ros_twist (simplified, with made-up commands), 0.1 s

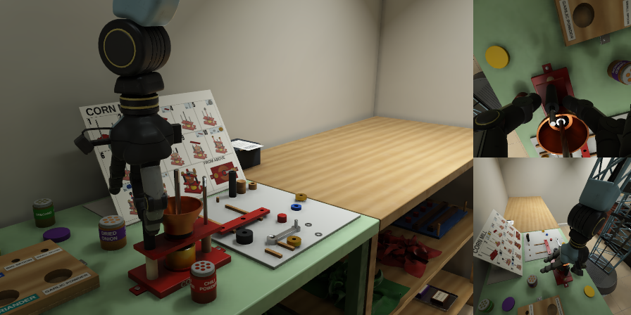R 719 -18 135, 2 -2 -100, 75 -66 3, 32, tips 0 -29 176, 30 122 160, 0 26 178, -30 114 166. Camera 320 546 431, 37 -89 -28, -92 -38 -1

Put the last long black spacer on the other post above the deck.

twist: {linear: {x: 0.000, y: 0.000, z: 0.105}, angular: {x: 0.00, y: 0.00, z: 0.00}}
gripper: {position: 0.032}
thumb: {thumb_x: 0.000, thumb_y: 0.000, thumb_z: 0.000}
index: {index_x: 0.000, index_y: 0.000, index_z: 0.000}
middle: {middle_x: 0.000, middle_y: 0.000, middle_z: 0.000}
ring: {ring_x: 0.000, ring_y: 0.000, ring_z: 0.000}
